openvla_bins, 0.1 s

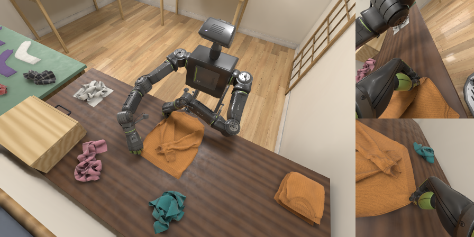R -216 180 917, -3 59 81, 44 73 -52, 0, tips 12 51 121, 21 45 124, 3 50 125, -12 47 121, -28 48 109. L -61 -33 1068, -5 56 82, 97 23 -10, 0, tips 16 -42 125, 22 -54 127, 5 -49 126, -13 -47 122, -28 -49 109. Base. Camera 886, 5 -56 -83

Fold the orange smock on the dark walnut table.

128 128 128 128 128 128 0 128 128 128 128 128 128 128 128 128 128 128 128 128 128 128 128 128 128 128 128 128 0 128 128 128 128 128 128 128 128 128 128 128 128 128 128 128 128 128 128
